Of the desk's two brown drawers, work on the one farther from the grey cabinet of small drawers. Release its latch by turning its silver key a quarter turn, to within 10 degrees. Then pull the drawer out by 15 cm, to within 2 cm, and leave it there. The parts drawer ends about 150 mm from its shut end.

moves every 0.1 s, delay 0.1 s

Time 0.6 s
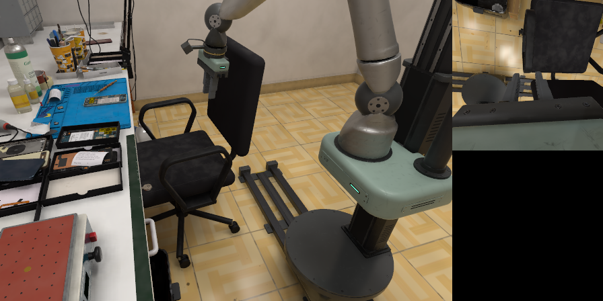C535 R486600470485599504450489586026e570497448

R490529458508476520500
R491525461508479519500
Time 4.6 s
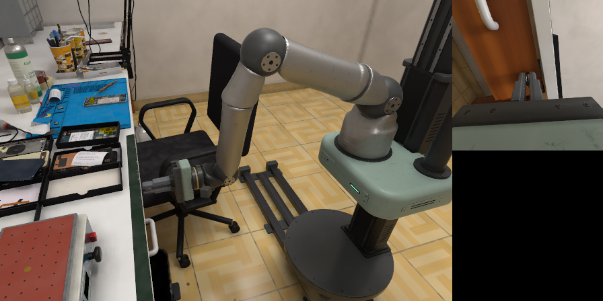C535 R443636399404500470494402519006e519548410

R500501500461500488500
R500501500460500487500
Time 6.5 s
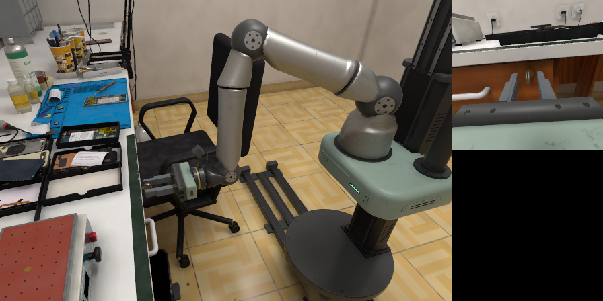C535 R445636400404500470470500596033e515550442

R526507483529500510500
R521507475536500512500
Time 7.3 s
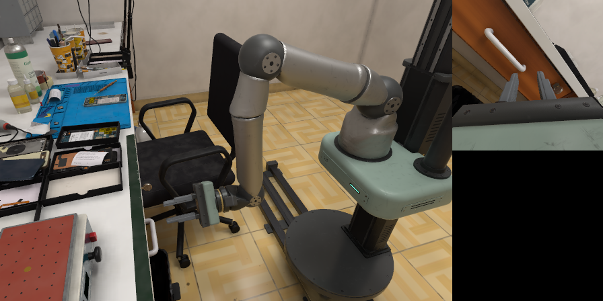C535 R461642381405500470484414549033e519552407

R494506469534500510500
R487504476522501507500
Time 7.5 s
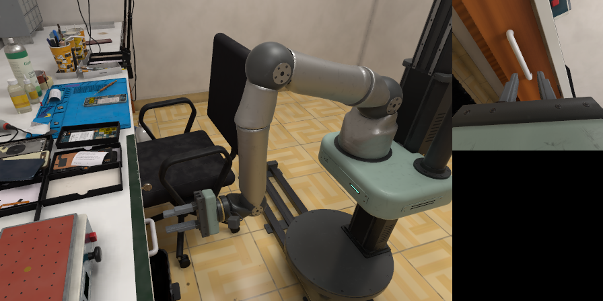C535 R461643374405501470492403522033e523553397

R482502485510501503500
R482500492504500501500
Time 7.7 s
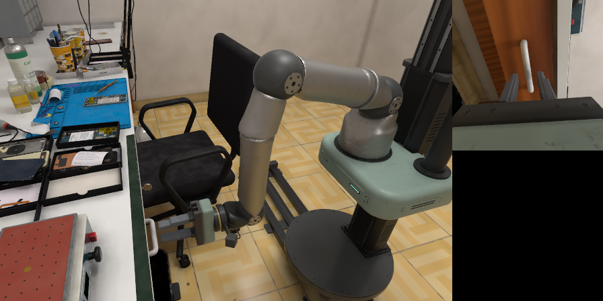C535 R458644368404500470498400503033e525554391

R487500495
R494500498
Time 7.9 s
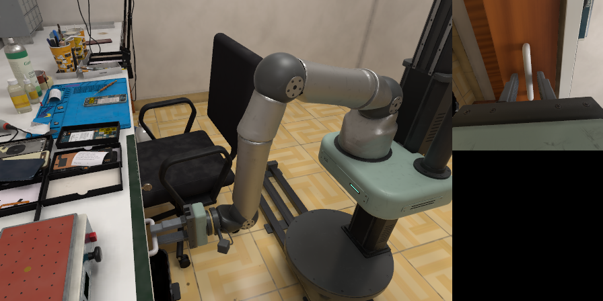C535 R454644366404500471500400500033e525555390

R498500500
hold
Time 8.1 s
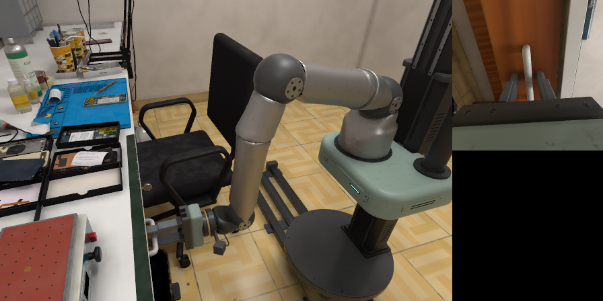C535 R452644365404501470499400500033e525555390

hold
R500500500500500500467
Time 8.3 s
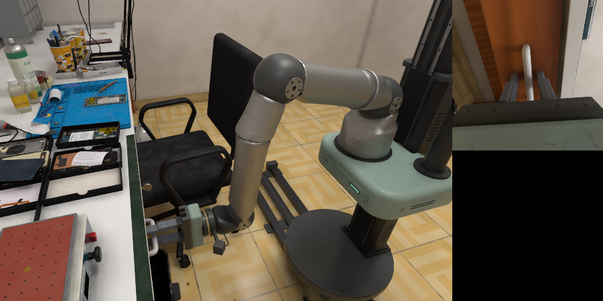C535 R452644365404501471499400500033e525555390

hold
hold
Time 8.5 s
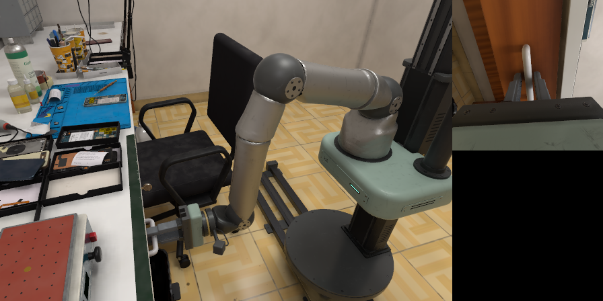C535 R452644365404500471500400500011e525555390

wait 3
R502502501
R507502502
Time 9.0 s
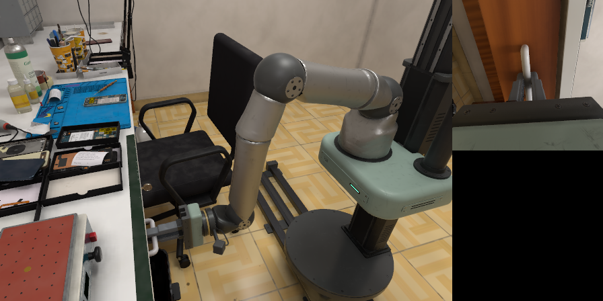C535 R452644365404500471500400500011e525555390

R515502505e499499502
R525502508
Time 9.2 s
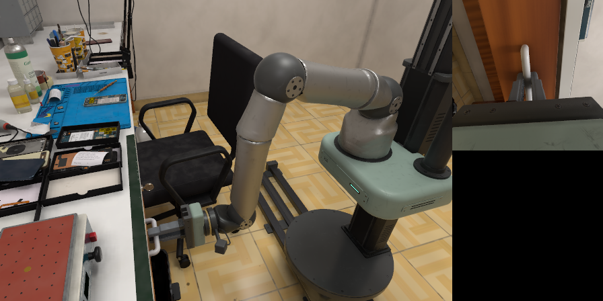C535 R454644366404500471500400500011e526555390

R532502510
R535502511
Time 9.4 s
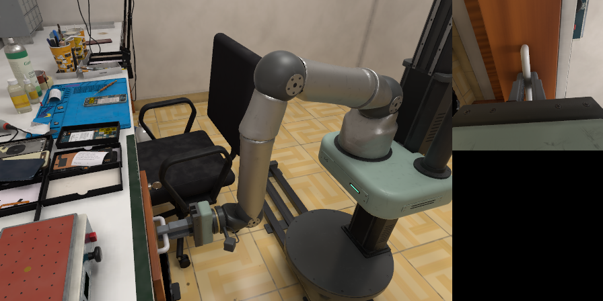C535 R458644367404500471500400500011e526554390

R535502511
R535502511
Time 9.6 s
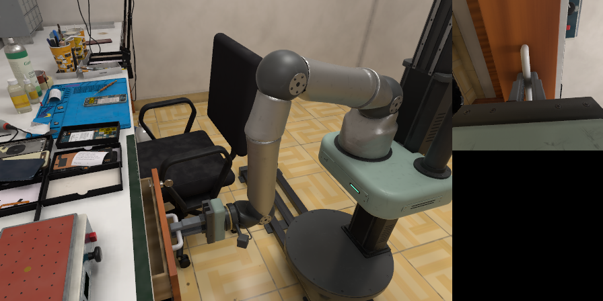C535 R466644370404500471500400500011e526553389

R534502511
R533502511e500504498
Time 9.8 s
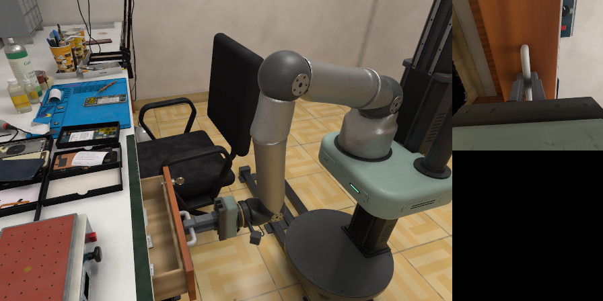C535 R473644372404500470500400500011e527553388

R531502510e499505499
R524502508
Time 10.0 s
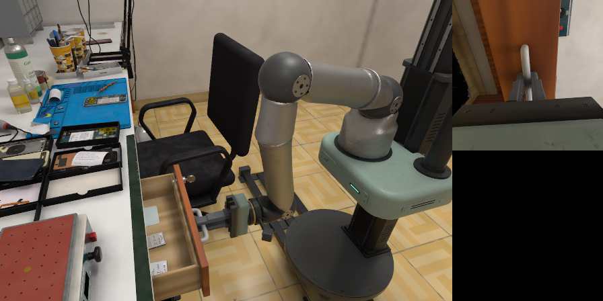C535 R482644375404500471500400500011e527554388

R516502506
R508502503
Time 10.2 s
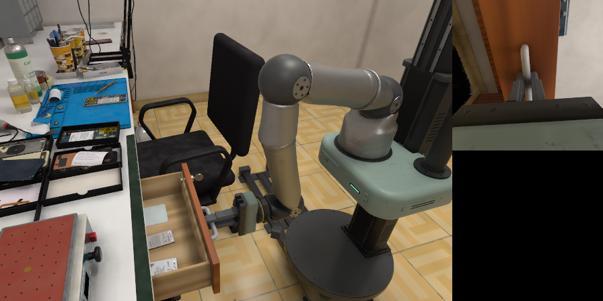C535 R487644376404500471500400500011e527555387

hold
hold
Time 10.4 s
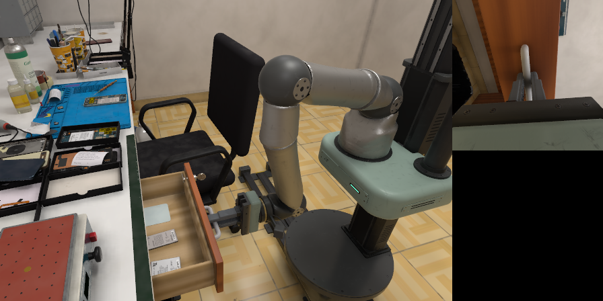C535 R488644376404500471500400500011e527555387

R501502501500500499538
hold
hold
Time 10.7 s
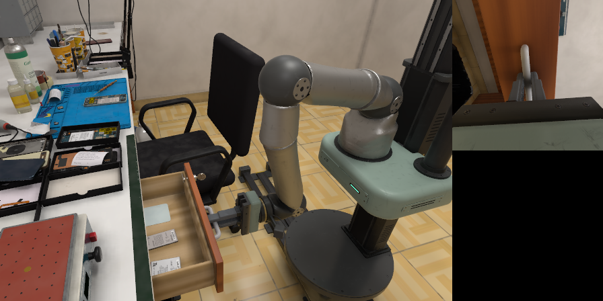C535 R488644376404500471500400500023e527555387

hold
R502500500
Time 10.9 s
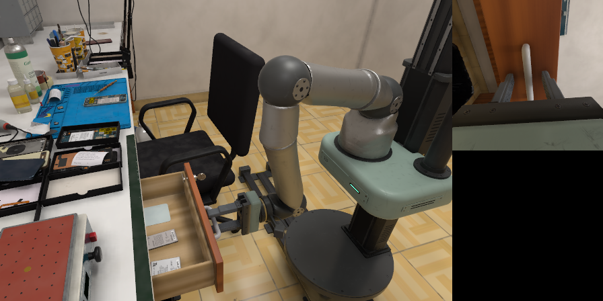C535 R488644377404501471499400500049e527555387

R509500503
R517500506
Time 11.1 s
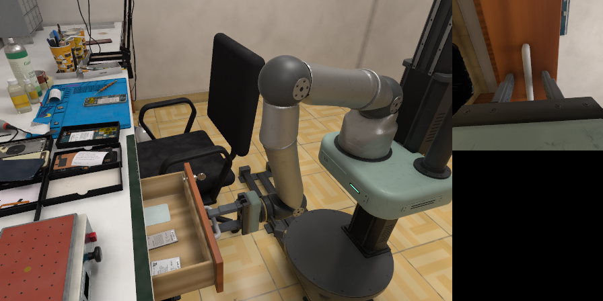C535 R488644377404501471499400500049e527555387

R525501508
R530501509e506511485
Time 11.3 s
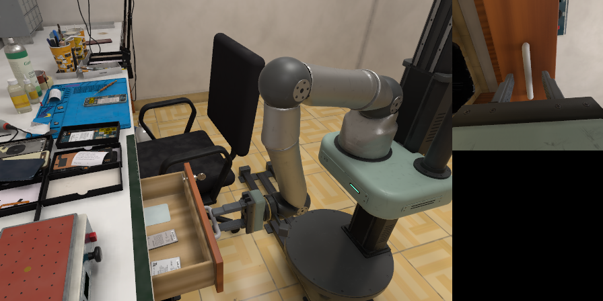C535 R492644378404501470499400500049e527556386

R529500508e523512465
R524500507e533511456
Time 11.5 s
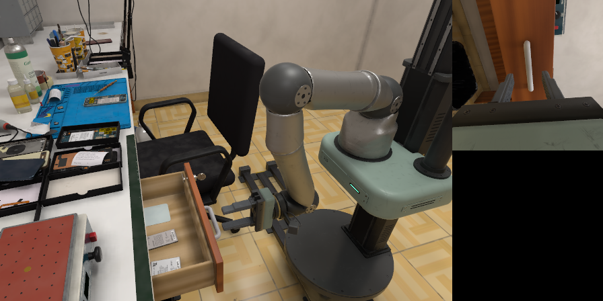C535 R499645380404501470499400500049e529559383

R515499505e527509468
R506499503
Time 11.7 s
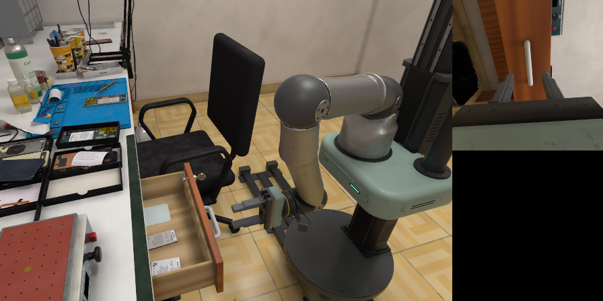C535 R504645382405501470499400500049e536561373

hold
hold
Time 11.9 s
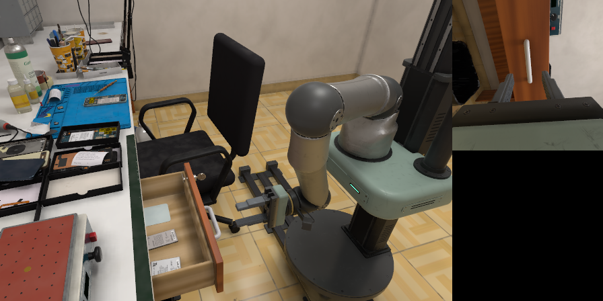C535 R506644382405501470499400500049e539562370

hold
hold
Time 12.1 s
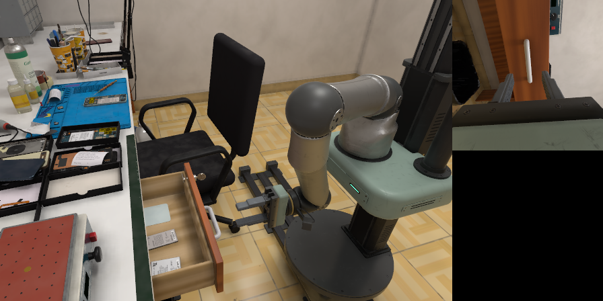C535 R506644382404501470499400500049e539562370

hold
hold
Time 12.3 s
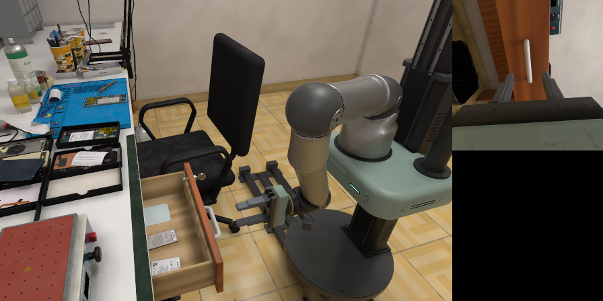C535 R506644382404501470499400500049e539562370

hold
hold
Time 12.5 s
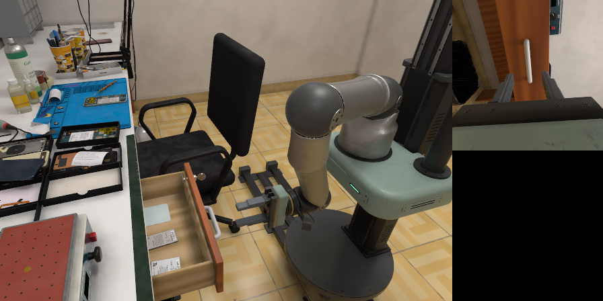C535 R506644382404501471499400500049e539562370

hold
hold
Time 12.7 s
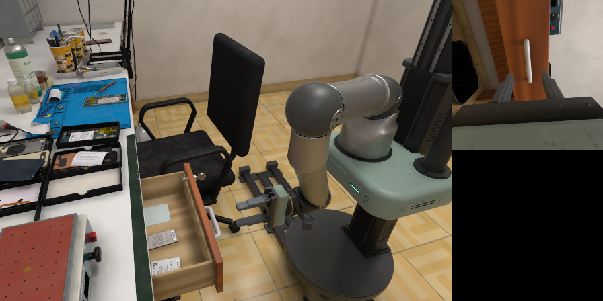C535 R506644382404501471499400500049e539562370

done
